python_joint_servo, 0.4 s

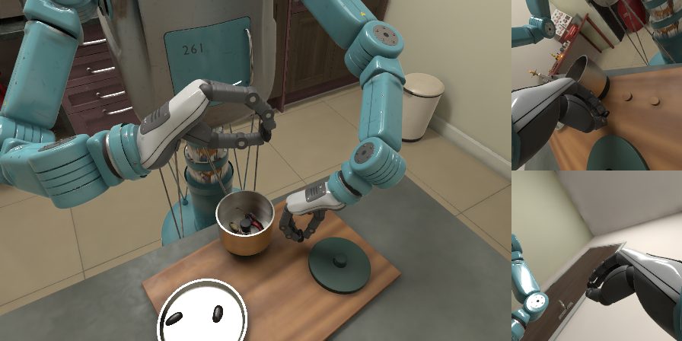R joints 45 36 -24 98 131 -45 -69, 529 -97 378, 31 87 -39, 7 39 92, 13, tips 15 34 124, 23 61 125, 6 61 125. L joints 73 13 -83 55 109 -68 -92, 507 18 54, 9 -8 -99, 51 86 -2, 7, tips 15 -35 125, 23 -58 125, 6 -58 126. Torso joints 313. Base. Camera 818 -258 633, -62 34 -70, 47 88 0
right.servo_j([0.781, 0.623, -0.411, 1.705, 2.284, -0.784, -1.200])
right.gripper.move(0.013)
right.move_thumb(0.015, 0.034, 0.124)
right.move_index(0.023, 0.061, 0.125)
right.move_middle(0.006, 0.061, 0.125)
left.servo_j([1.278, 0.227, -1.452, 0.967, 1.910, -1.179, -1.609])
left.gripper.move(0.007)
left.move_thumb(0.015, -0.035, 0.125)
left.move_index(0.023, -0.058, 0.125)
left.move_middle(0.006, -0.058, 0.126)
torso.move(0.313)
base.move(0.000, 0.000, 0.000)

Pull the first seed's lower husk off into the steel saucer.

right.servo_j([0.782, 0.624, -0.412, 1.706, 2.284, -0.783, -1.198])
right.gripper.move(0.000)
right.move_thumb(0.015, 0.038, 0.124)
right.move_index(0.023, 0.060, 0.125)
right.move_middle(0.006, 0.059, 0.124)
left.servo_j([1.214, 0.497, -1.459, 1.313, 1.968, -1.061, -1.392])
left.gripper.move(0.000)
left.move_thumb(0.015, -0.042, 0.123)
left.move_index(0.023, -0.056, 0.125)
left.move_middle(0.006, -0.053, 0.125)
